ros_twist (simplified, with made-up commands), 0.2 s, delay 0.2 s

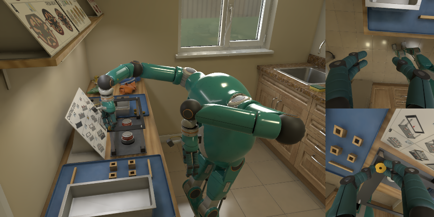R 554 -107 184, 0 1 -100, 28 -96 -1, 14, tips 0 -16 145, 12 16 146, -12 14 146. L 360 342 200, 1 1 -100, -25 -97 -1, 57, tips 0 38 145, 12 -37 147, -12 -37 147. Base. Camera 722 940 775, -36 -83 -43, -91 41 -1

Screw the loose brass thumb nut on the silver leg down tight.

right_twist: {linear: {x: 0.005, y: 0.001, z: 0.000}, angular: {x: 0.03, y: 0.02, z: -2.10}}
right_gripper: {position: 0.000}
right_thumb: {thumb_x: 0.000, thumb_y: 0.000, thumb_z: 0.000}
right_index: {index_x: 0.000, index_y: 0.000, index_z: 0.000}
right_middle: {middle_x: 0.000, middle_y: 0.000, middle_z: 0.000}
left_twist: {linear: {x: 0.000, y: 0.000, z: 0.000}, angular: {x: 0.00, y: 0.00, z: 0.00}}
left_gripper: {position: 0.058}
left_thumb: {thumb_x: 0.000, thumb_y: 0.000, thumb_z: 0.000}
left_index: {index_x: 0.000, index_y: 0.000, index_z: 0.000}
left_middle: {middle_x: 0.000, middle_y: 0.000, middle_z: 0.000}
cmd_vel: {linear: {x: 0.000, y: 0.000}, angular: {z: 0.00}}
